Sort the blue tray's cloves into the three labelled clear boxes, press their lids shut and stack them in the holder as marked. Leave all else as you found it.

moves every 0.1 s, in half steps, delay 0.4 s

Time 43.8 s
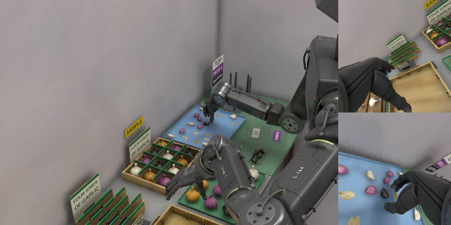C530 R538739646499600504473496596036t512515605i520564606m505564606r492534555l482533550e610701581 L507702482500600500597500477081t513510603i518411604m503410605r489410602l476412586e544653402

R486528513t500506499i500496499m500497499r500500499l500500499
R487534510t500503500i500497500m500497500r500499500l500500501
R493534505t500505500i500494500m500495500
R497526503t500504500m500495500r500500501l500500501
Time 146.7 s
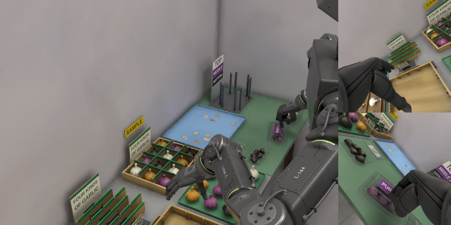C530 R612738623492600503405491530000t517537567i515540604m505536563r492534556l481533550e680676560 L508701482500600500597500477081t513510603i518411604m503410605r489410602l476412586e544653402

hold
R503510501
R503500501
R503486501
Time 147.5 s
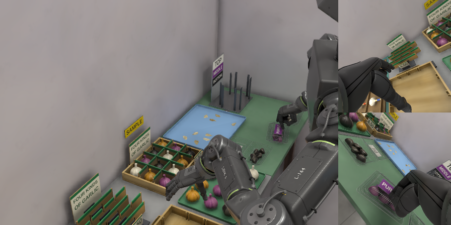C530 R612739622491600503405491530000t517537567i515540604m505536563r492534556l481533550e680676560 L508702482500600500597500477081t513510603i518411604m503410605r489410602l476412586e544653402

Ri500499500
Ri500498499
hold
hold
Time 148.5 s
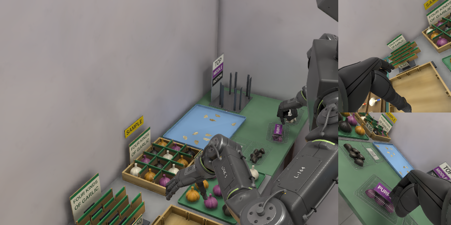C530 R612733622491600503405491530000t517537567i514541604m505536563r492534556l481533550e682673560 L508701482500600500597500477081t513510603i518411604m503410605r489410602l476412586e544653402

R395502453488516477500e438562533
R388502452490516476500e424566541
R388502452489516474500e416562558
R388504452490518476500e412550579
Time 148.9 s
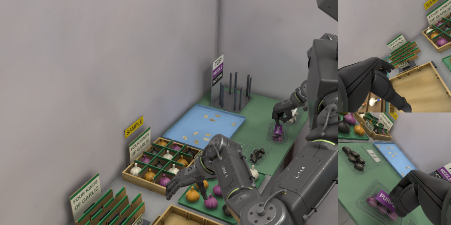C530 R605733619497600500406497533000t517537567i514541604m505536563r492534556l481533550e679677561 L508701482500600500597500477081t513510603i518411604m503410605r489410602l476412586e544653402

R391506453490518476500e410534599
R399516458491516478500e410520606
R413524463490514481500e415498617
R438528472491510484500e433484603
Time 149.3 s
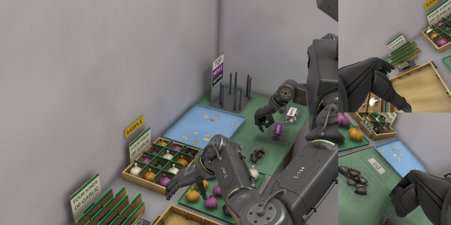C530 R584734609513599492411516543000t517537567i514541604m505536563r492534556l481533550e663691571 L508702482500600500597500477081t513510603i518411604m503410605r489410602l476412586e544653402

R462522483493508490500e454480576
R483514492e476486541
R496504495497502499500
R501500497
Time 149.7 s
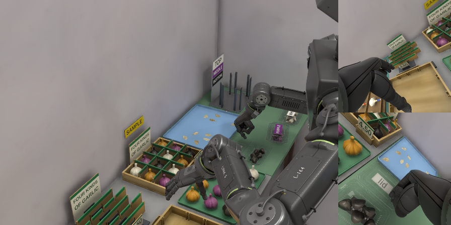C530 R568737602524596485417529549000t517537567i514541604m505536563r492534556l481533550e651693585 L507702482500600500597500477081t513510603i518411604m503410605r489410602l476412586e544653402

hold
hold
R504518498e501494508
R507534497e503488516
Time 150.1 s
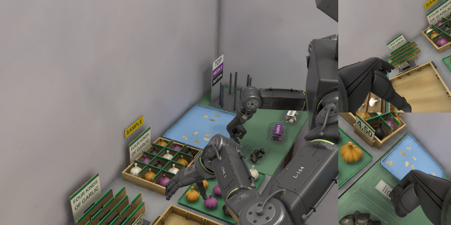C530 R563740600529594482421534551000t517537567i514541604m505536563r492534556l481533550e645690595 L507701482500600500597500477081t513510603i518411604m503410605r489410602l476412586e544653402

R511540495e505486517
R515534494e507486517
R524522485e515482515
R533512480e525482509
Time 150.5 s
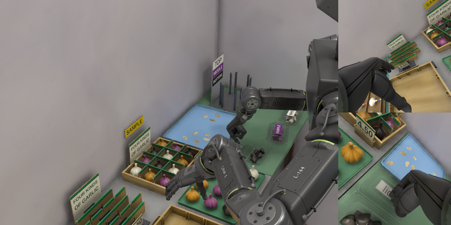C530 R563740600529594481421534551000t517537567i514541604m505536563r492534556l481533550e645690595 L507702482500600500597500477081t513510603i518411604m503410605r489410602l476412586e544653402

R534504479e527486502
R529500481e523490497
R517494488i499504501
R504488498i500500501
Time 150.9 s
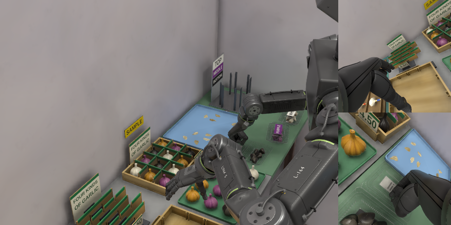C530 R566747599529594481421534551000t517537567i514541604m505536563r492534556l481533550e647687598 L507702482500600500597500477081t513510603i518411604m503410605r489410602l476412586e544653402

R487472510e483484531
R469460520i500499500e464470559
R447460534i500498499e441462575
R432470544i500499500e423464574
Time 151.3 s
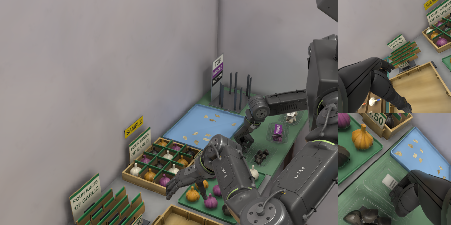C530 R571747596529594481421534551000t517537567i514541604m505536563r492534556l481533550e651685598 L508701482500600500597500477081t513510603i518411604m503410605r489410602l476412586e544653402

R428484546i500499500e421468564
R436496543e431480542
R460508528
R481520512
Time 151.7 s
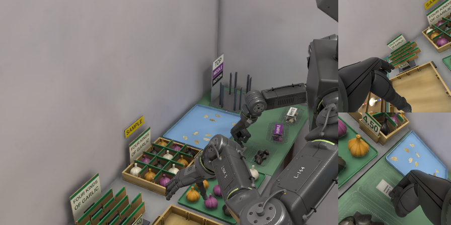C530 R566742598529594482421534551000t517537567i514541605m505536563r492534556l481533550e646681606 L508701482500600500597500477081t513510603i518411604m503410605r489410602l476412586e544653402

R498532501
R506538498
R507532497
R508522494
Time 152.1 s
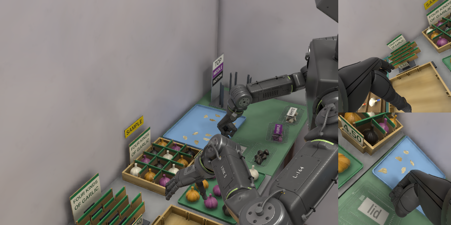C530 R554741606529594481421535551000t517537567i514540605m505536563r492534556l481533550e634677615 L507702482500600500597500477081t513510603i518411604m503410605r489410602l476412586e544653402

R510510493
R512502493
R510490493
R507480495
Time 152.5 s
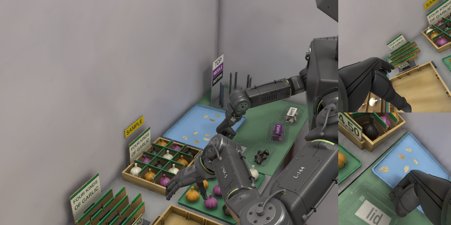C530 R554747606529594481421534551000t517537567i514540605m505536563r492534556l481533550e634680613 L508701482500600500597500477081t513510603i518411604m503410605r489410602l476412586e544653402

R504466498
R504456498
R508444494e502456534
R517436488e500432550
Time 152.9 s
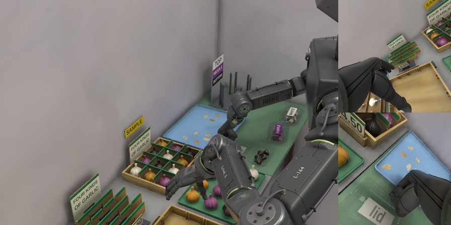C530 R556748605529594481421534551000t517537567i514540605m505536563r492534556l481533550e635680612 L508701482500600500597500477081t513510603i518411604m503410605r489410602l476412586e544653402

R528434484e502418556
R536438478e508424544
R541444474
R544452470
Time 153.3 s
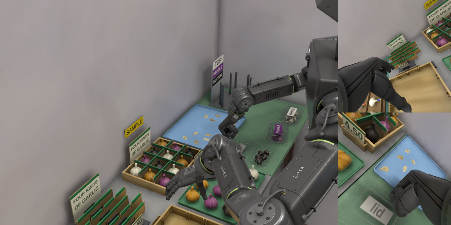C530 R556741605528594481421534551000t517537567i514540605m505536563r492534556l481533550e636676615 L507702482500600500597500477081t513510603i518411604m503410605r489410602l476412586e544653402

R546462470
R547472471
R542482476
R533488480
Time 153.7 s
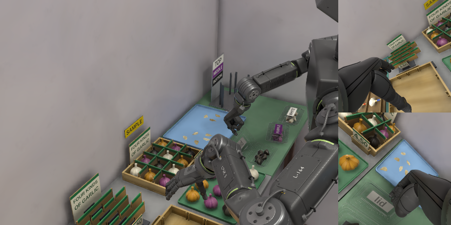C530 R562730601528594482421534551000t517537567i514540605m505536563r492534556l481533550e637663624 L507701482500600500597500477081t513510603i518411604m503410605r489410602l476412586e544653402

R508494494
R484502509
R469512520
R467520520
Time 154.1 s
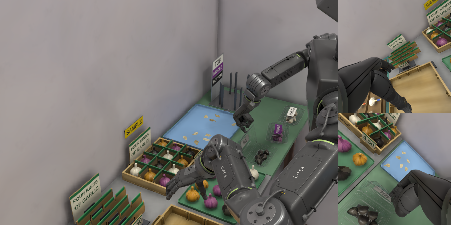C530 R569724597528594482421534551000t517537567i514540605m505536563r492534556l481533550e641654626 L508701482500600500597500477081t513510603i518411604m503410605r489410602l476412586e544653402

R479526513
R496528502
R514518492
R526506485503500501500
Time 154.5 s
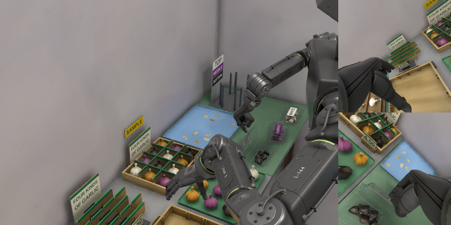C530 R568725597529594481421534551000t517537567i514540605m505536563r492534556l481533550e640655626 L508701482500600500597500477081t513510603i518411604m503410605r489410602l476412586e544653402

R534492479505500507500
R541488474510502513500
R548490469512500519500
R553494466513500521500e541476494
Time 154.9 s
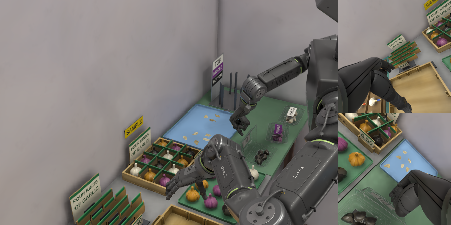C530 R566729598529594481421535551000t517537567i514540605m505536563r492534556l481533550e639659625 L507701482500600500597500477081t513510603i518411604m503410605r489410602l476412586e544653402

R553502466513500521500
R553510466513500521500
R549520468512500519500
R545526472512500519500
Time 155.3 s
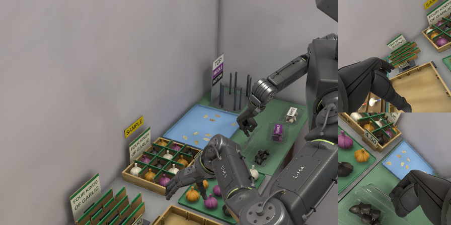C530 R572728595523596486419527552000t517537567i514540605m505536563r492534556l481533550e644655625 L507702482500600500597500477081t513510603i518411604m503410605r489410602l476412586e544653402

R538530477513500521500
R531530480513500521500
R524528485513500521500
R519524488512500519500
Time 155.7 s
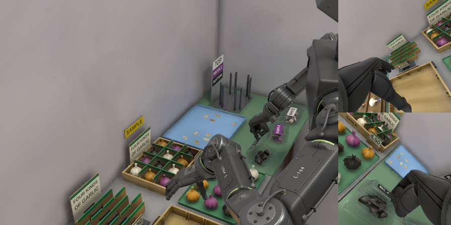C530 R581730589511599493417513554000t517537567i514540605m505536563r492534556l481533550e654655620 L507701482500600500597500477081t513510603i518411604m503410605r489410602l476412586e544653402

R514524492508500514500
R510522493
R507520495
R504516498
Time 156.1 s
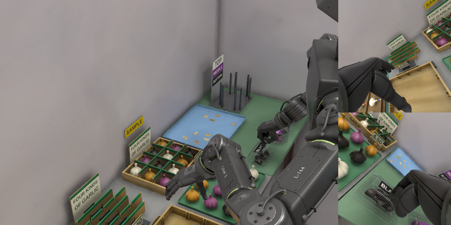C530 R586735586499600501416498554000t517537567i514540605m505536563r492534556l481533550e664660611 L508701482500600500597500477081t513510603i518411604m503410605r489410602l476412586e544653402

R502518499
R502522499
hold
hold
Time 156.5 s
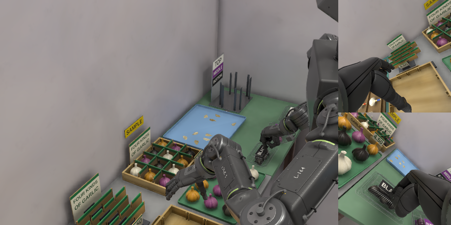C530 R588738585492600505416491554000t517537567i514540605m505536563r492534556l481533550e669663605 L508701482500600500597500477081t513510603i518411604m503410605r489410602l476412586e544653402

R504510498i500502501
R504500498e495496509
R503486501
R501472502
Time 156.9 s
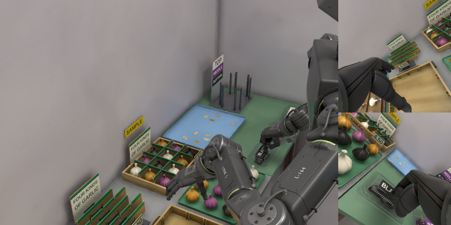C530 R587739585491600505416490554000t517537567i515539604m505536563r492534556l481533550e669663605 L508701482500600500597500477081t513510603i518411604m503410605r489410602l476412586e544653402

R500464500
R502468499
R502480499
hold
hold
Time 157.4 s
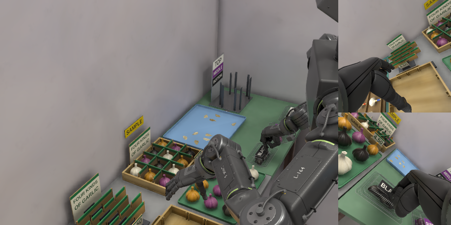C530 R588737585493600505416491554000t517537567i515540605m505536563r492534556l481533550e668662606 L507702482500600500597500477081t513510603i518411604m503410605r489410602l476412586e544653402

hold
hold
Rt499500508i498511502m500501503r500500501
Rt497489527i498535502m499509518r499501513l500499506
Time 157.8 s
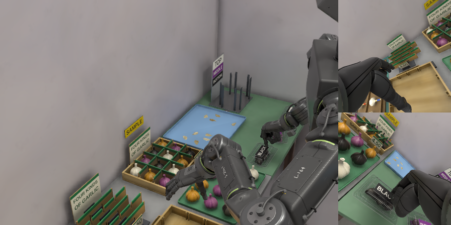C530 R588733584493600505416491554000t517537567i515540605m505536563r492534556l481533550e668659608 L508701482500600500597500477081t513510603i518411604m503410605r489410602l476412586e544653402

Rt497467535i501558493m498538534r498521536l499506525
Rt497442521i503560484m498566526r496553539l495535538
Rt496443500i505543482m499566509r498575518l493567519
Rt498461488i503519487r500560498l494567495
Rt499482488i502509492
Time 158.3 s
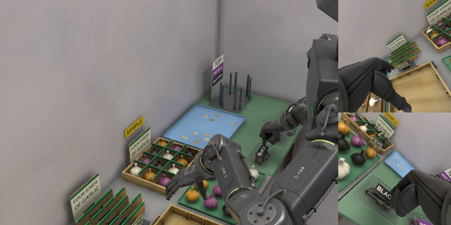C530 R588733585493600505416491554002t516534584i513558608m505540574r491533563l481532553e668659608 L508701482500600500597500477081t513510603i518411604m503410605r489410602l476412586e544653402

Ri501505494r501510494l500514489
Ri501502497r500503498l500504495
hold
Re523508473
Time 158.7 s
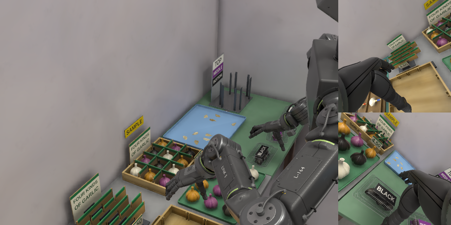C530 R588733585493600505416491554080t512474594i517608593m503609592r489606591l474597578e668659608 L508701482500600500597500477081t513510603i518411604m503410605r489410602l476412586e544653402

Re544518440
Re558526412
Re556528402
Re550528398
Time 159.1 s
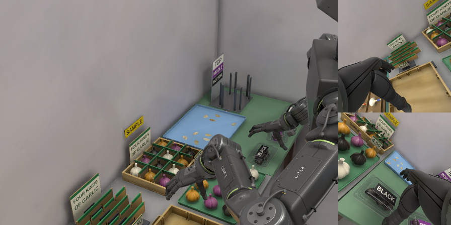C530 R588733585493600505416491554080t512469589i518610589m503611591r490611588l474605570e668659608 L507701482500600500597500477081t513510603i518411604m503410605r489410602l476412586e544653402

Re540526400
Re525520426
R503500501
hold
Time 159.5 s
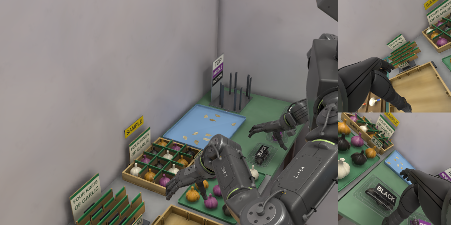C530 R588733584493600504416492554080t512469589i518610590m503611591r490611588l474605569e676663596 L508701482500600500597500477081t513510603i518411604m503410605r489410602l476412586e544653402

hold
hold
R498502501504500505500t501504503i500496503m500496503r500495504l501498504
R494504502507498510500t501509508i500491508m500491508r500490508l502493508
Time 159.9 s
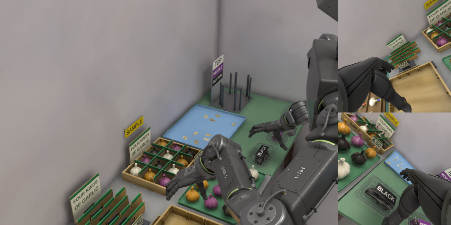C530 R588733584493600505416491554080t512469589i518610590m503611591r490611588l474605569e681667582 L508702482500600500597500477081t513510603i518411604m503410605r489410602l476412586e544653402

R491506504512498519500t500511509i500489509m500488509r500487509l502491510
R489508505515498524500i500488508m500488508r500488508l502492508
R490508502515498524500t500505503i500493504m500494503r500494504l501496504
R494508501512498519500t500503502i500495503m500496503r500496502l500496504
Rt500503502i500501500m500501500
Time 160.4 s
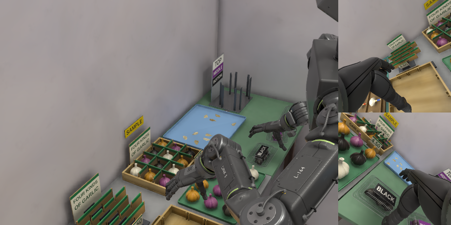C530 R587733585490599506416488554080t513473592i518607592m503607594r490607591l475603572e682667580 L508701482500600500597500477081t513510603i518411604m503410605r489410602l476412586e544653402

Rt500501500i500495502m500497501r500499501
Rt500496497i500498501m500498501
Rt500501500
R500500500i500501500
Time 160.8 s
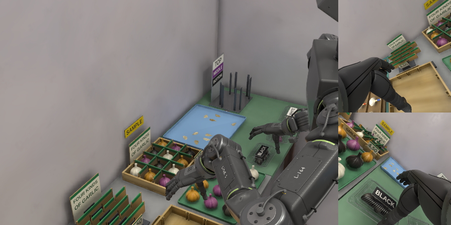C530 R585735586477596515418473551080t513481599i518596600m503597601r490596599l476595580e683669569 L508701482500600500597500477081t513510603i518411604m503410605r489410602l476412586e544653402

R500502500t502503502
R500512500t500502501
R500522500
R500536500
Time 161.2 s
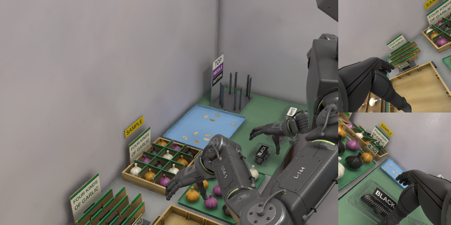C530 R585735586476596516419471551080t513481599i518594602m503595602r490595600l476593582e683670567 L508701482500600500597500477081t513510603i518411604m503410605r489410602l476412586e544653402

R502546499498500501500t500503502i500497502m500497502r500496502l500494504
R502542499t500505503i500495503m500495503r500494503l500493505
R502534499t500506502i500493503m500495502r500494502
R502520499t500507502i500493502m500494501r500494501
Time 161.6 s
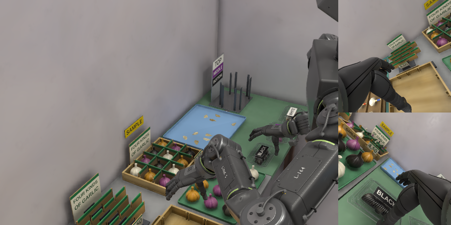C530 R584737586475596516419471550080t513484601i518594601m503594603r490595600l476593582e683671566 L508701482500600500597500477081t513510603i518411604m503410605r489410602l476412586e544653402

R500510500m500495500r500495500l501496502
R503504501t500501501i500497501m500495500r500495500l501496502
Ri500493500m500495500r500495500l500496502
Rt500501500m500495500r500495500l500496502
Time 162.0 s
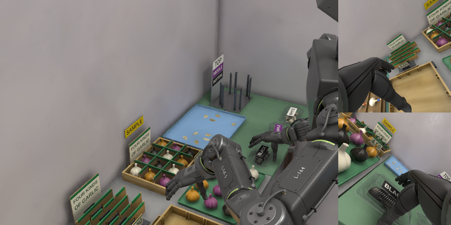C530 R584744586475596515419471551080t513488603i518590604m503590605r490590602l476587586e681674563 L508701482500600500597500477081t513510603i518411604m503410605r489410602l476412586e544653402

Rt500506500m500495500r500495500l500496502
R500502500t499502500i500502500m500495500r500495500l500496502
R500504500m500495500r500495500l500496502
Rt500505501i500497500m500499500r500494500
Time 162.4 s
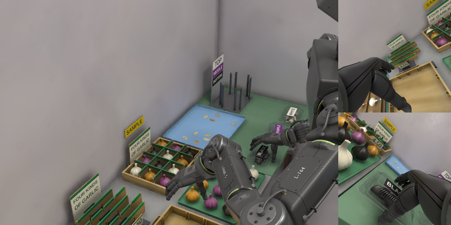C530 R584745585475596515419471551079t513492604i518584606m503584605r490584602l477582589e680675562 L508701482500600500597500477081t513510603i518411604m503410605r489410602l476412586e544653402

Rt500511502i500492500m500499500r500499500
Rt501516502i500491500m500498500r500499500
Ri500494501l500501500
R501502502t501516502i500494501m500497500
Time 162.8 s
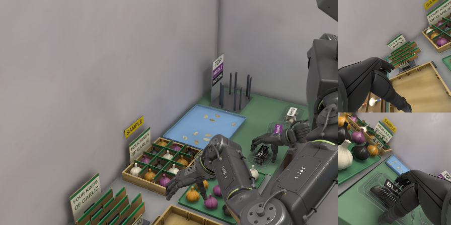C530 R584745585475596515419471551076t513492603i518582605m503579605r490579602l477577591e680675563 L508701482500600500597500477081t513510603i518411604m503410605r489410602l476412586e544653402

Ri500493501r500498500
R501492502m500496500l500499500e503496501
R501480502i499492501e505490507
R501460502e512482517
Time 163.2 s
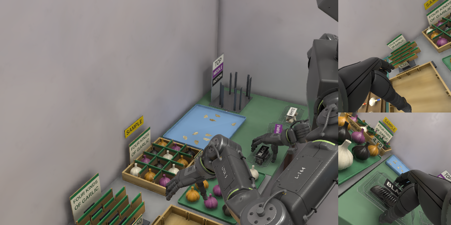C530 R584745585476596515419471551072t513494604i518579605m503579605r490579602l477575592e680675563 L508701482500600500597500477081t513510603i518411604m503410605r489410602l476412586e544653402

R501444502r500497501l500498501e515474526
R499430513e515466541
R499424529e514460557
R496434556t499512501m501496500r500498500l500499500e504460576
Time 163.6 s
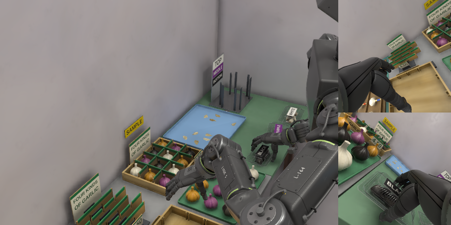C530 R584744585475596515419471551071t514496604i518579605m503580605r490579602l477576591e681674563 L508701482500600500597500477081t513510603i518411604m503410605r489410602l476412586e544653402

R493448581e495460591
R490460600e487458597
R490466609e486462580
R490468609503500501500t498511501i500491500r501498500l499503499e489474555
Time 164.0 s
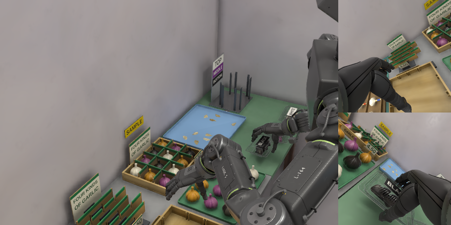C530 R584733588475596515419471551071t514496604i517579605m503579605r489579602l477575592e684669570 L508701482500600500597500477081t513510603i518411604m503410605r489410602l476412586e544653402

R490466609e490484537
R492466608503500501500e490486533
R492466608e486486534
R492466610e482486538
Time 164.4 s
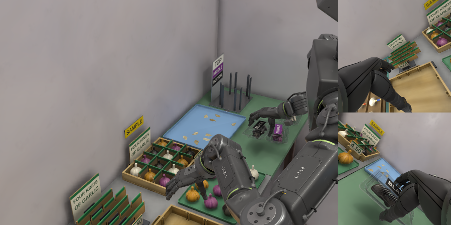C530 R583725603475596514419472551070t514497604i517579605m503579605r489579602l477572592e683661586 L508701482500600500597500477081t513510603i518411604m503410605r489410602l476412586e544653402

R491466611e479486542
R490466609500500500500e476484545
R492468608t501511502m500496500l500502499e473486544
R492468608501498502500e471482545
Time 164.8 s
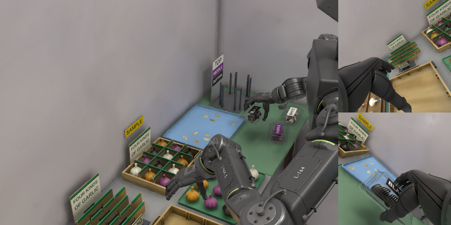C530 R581720622475596515418471550070t512497604i518579605m504579605r490579602l477573592e680658593 L508701482500600500597500477081t513510603i518411604m503410605r489410602l476412586e544653402

R492468608e468482546
R492472608e462480549
R492476610e457480551
R491484611502500499500e451476553
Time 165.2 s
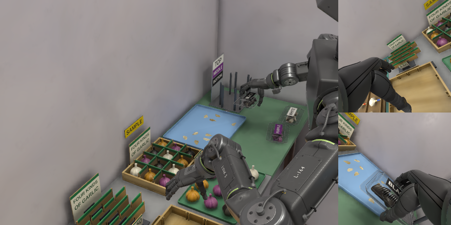C530 R579714642475596514418471550070t512497604i518579605m504579605r490579602l477573592e676654602 L508701482500600500597500477081t513510603i518411604m503410605r489410602l476412586e544653402

R491490611e444484552
R491496612e442516538
R493498612e437552525
R494502603e434564517
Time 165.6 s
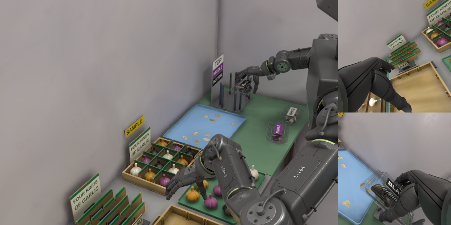C530 R577709661474596514418471549071t513496604i518579605m503579605r490579602l478573592e670650611 L508701482500600500597500477081t513510603i518411604m503410605r489410602l476412586e544652402

R495502589
R495502565500498500500
R497500543
R498500520
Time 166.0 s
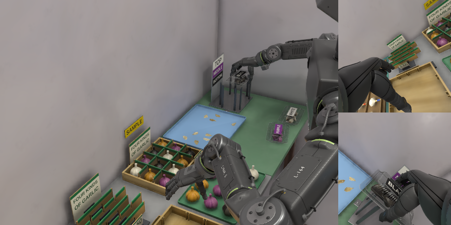C530 R576709682475596515418471549071t513496604i518579605m503579605r490579602l478573592e660651618 L507701483500600500597500477081t513510603i518411604m503410605r489410602l476412586e544653402

hold
R502498499
hold
hold
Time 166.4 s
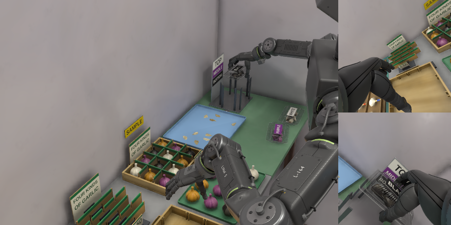C530 R575709695474596514417471548071t513496604i518579605m503579605r490579602l478573592e649658621 L507701483500600500597500477081t513510603i518411604m503410605r489410602l476412586e544653402

hold
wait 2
R502496495
hold
hold
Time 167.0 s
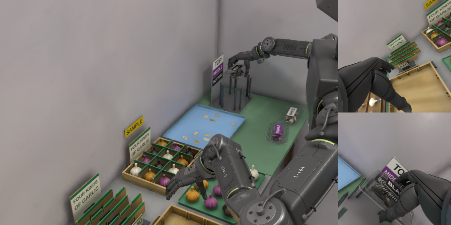C530 R574709696475596514417471548071t513496604i518579605m503579605r490579602l477574592e648658622 L508701483500600500597500477081t513510603i518411604m503410605r489410602l476412586e544653402

hold
R504508498500494500500
R504520498500488500500
R502534499501486502500
R501544497501488502500
